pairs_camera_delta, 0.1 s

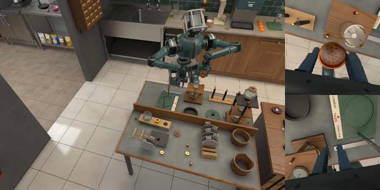R 374 -86 1782, 5 69 72, -95 -18 24, 21. L 589 -195 1783, 5 69 72, -97 -14 20, 59. Base. Camera 1480, -5 -69 -73

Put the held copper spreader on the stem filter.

R: position x=-39 y=+22 z=+8 rotation rx=-0.3 ry=-0.1 rz=+0.1 | L: position x=-38 y=+22 z=-15 rotation rx=-0.4 ry=+1.4 rz=+2.1 grip=-10 | base forward=+0 left=+0 turn_left=+0.0
